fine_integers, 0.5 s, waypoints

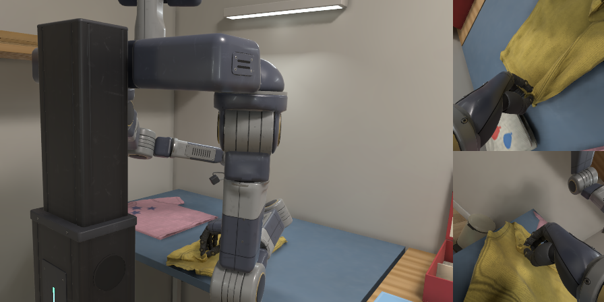R 308 67 26, -6 40 -91, -24 88 41, 0, tips 15 47 121, 21 59 126, 3 55 125, -13 50 122, -27 52 110. L 559 158 25, 12 38 -91, -7 92 38, 0, tips 17 -49 120, 28 -57 126, 3 -53 125, -13 -49 121, -28 -51 109. Base. Camera -479 -601 484, 78 61 -16, 62 -78 4
30841,6695,2630,3953,-30357,-6548,0,1538,4680,12108,2132,5894,12626,329,5545,12550,-1274,5020,12184,-2746,5208,10952,55889,15778,2548,-666,29488,5877,0,1719,-4949,12048,2810,-5661,12585,253,-5338,12483,-1264,-4885,12146,-2795,-5105,10923,0,0,0

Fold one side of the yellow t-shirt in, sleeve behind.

30972,6393,2726,4071,-30990,-3470,1094,1543,3319,12444,2133,5994,12526,436,6047,12550,-1273,5949,12176,-2744,6038,10949,55964,15088,2432,-869,29942,3021,609,1467,-3500,12451,2164,-5683,12492,397,-5836,12511,-1262,-5798,12139,-2791,-6019,10919,1,2,0
